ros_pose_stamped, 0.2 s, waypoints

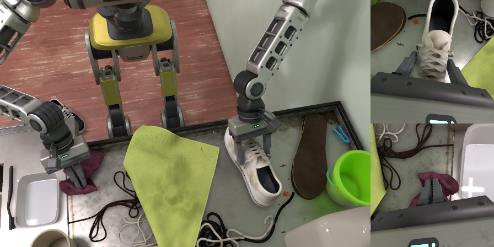R 506 -200 904, 53 13 -84, 25 -97 0, 5. L 535 270 944, 57 7 -82, 11 -99 0, 69. Camera 795 -4 1741, -44 12 -89, 20 98 4
right_pose: {position: {x: 0.5059, y: -0.2001, z: 0.9041}, orientation: {x: -0.952, y: -0.119, z: -0.281, w: 0.034}}
right_gripper: {position: 0.0052}
left_pose: {position: {x: 0.5349, y: 0.2696, z: 0.9443}, orientation: {x: -0.952, y: -0.053, z: -0.301, w: 0.019}}
left_gripper: {position: 0.0687}

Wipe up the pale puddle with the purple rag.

right_pose: {position: {x: 0.5129, y: -0.1809, z: 0.9021}, orientation: {x: -0.952, y: -0.118, z: -0.279, w: 0.033}}
right_gripper: {position: 0.0070}
left_pose: {position: {x: 0.5353, y: 0.2696, z: 0.9443}, orientation: {x: -0.952, y: -0.054, z: -0.301, w: 0.018}}
left_gripper: {position: 0.0593}
